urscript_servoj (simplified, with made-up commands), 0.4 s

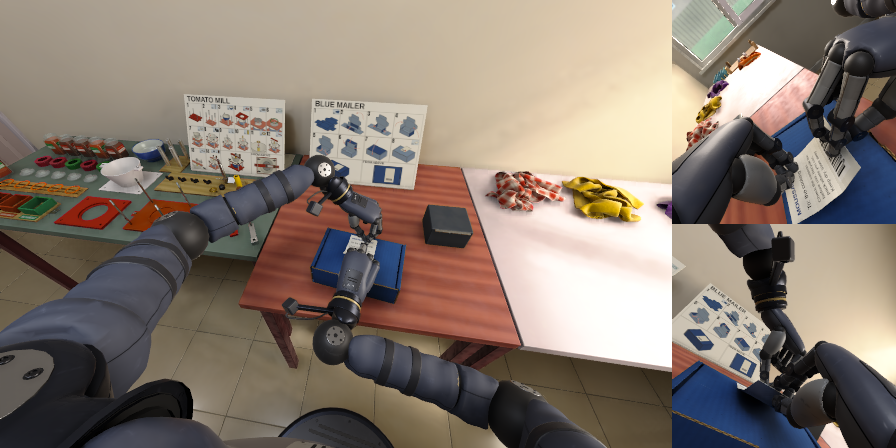R joints 33 6 -85 102 -56 -93 84, 488 69 118, 79 -3 -61, 60 -7 79, 0, tips 15 41 124, 25 51 126, 5 52 125, -10 43 56, -22 42 51. L joints 61 31 -63 78 100 -67 -56, 562 61 105, -1 -14 -99, 0 99 -14, 0, tips 14 -41 123, 23 -49 125, 6 -50 126, -10 -41 60, -21 -40 54. Torso joints 704. Base. Camera 127 22 615, 66 19 -73, 28 -96 0
right: servoj([0.5721, 0.1086, -1.4752, 1.7798, -0.9839, -1.6159, 1.4712])
right: rq_move(255)
right: set_thumb([0.015, 0.041, 0.124])
right: set_index([0.025, 0.051, 0.126])
right: set_middle([0.005, 0.052, 0.125])
right: set_ring([-0.010, 0.043, 0.056])
right: set_little([-0.022, 0.042, 0.051])
left: servoj([1.0616, 0.5355, -1.1072, 1.3556, 1.7457, -1.1647, -0.9840])
left: rq_move(255)
left: set_thumb([0.014, -0.041, 0.123])
left: set_index([0.023, -0.049, 0.125])
left: set_middle([0.006, -0.050, 0.126])
left: set_ring([-0.010, -0.041, 0.060])
left: set_little([-0.021, -0.040, 0.054])
set_torso([0.704])
set_base([0.000, 0.000, 0.0000])

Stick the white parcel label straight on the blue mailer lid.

right: servoj([0.5694, 0.1083, -1.4744, 1.7810, -0.9765, -1.6178, 1.4675])
right: set_thumb([0.016, 0.054, 0.119])
right: set_index([0.021, 0.042, 0.122])
right: set_middle([0.005, 0.044, 0.121])
right: set_ring([-0.010, 0.044, 0.055])
right: set_little([-0.021, 0.041, 0.051])
left: servoj([1.0584, 0.5355, -1.1065, 1.3547, 1.7445, -1.1603, -0.9884])
left: set_thumb([0.013, -0.043, 0.123])
left: set_index([0.023, -0.048, 0.124])
left: set_middle([0.006, -0.048, 0.125])
set_torso([0.705])
set_base([0.000, 0.000, 0.0002])
